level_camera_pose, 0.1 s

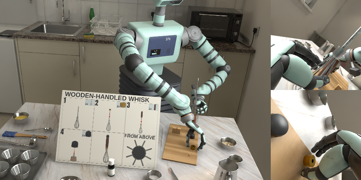R 303 760 1058, -17 91 -39, 91 0 -40, 36, tips 13 15 105, 18 63 105, 3 64 105. L 349 701 1299, -69 6 -72, -72 6 69, 22, tips 14 -19 104, 18 -53 105, 4 -56 105. Base. Camera 1582, 2 42 91, 100 -5 0
R576690515483591461591500460036t500500500i500500500m500500500 L587675575431506428428506569022t500500500i500500500m500500500 B500500500

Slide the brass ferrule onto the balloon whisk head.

R576691515483591461591500460037t500499500 L587675575431505428428505569007t501486497i499509497m500507497
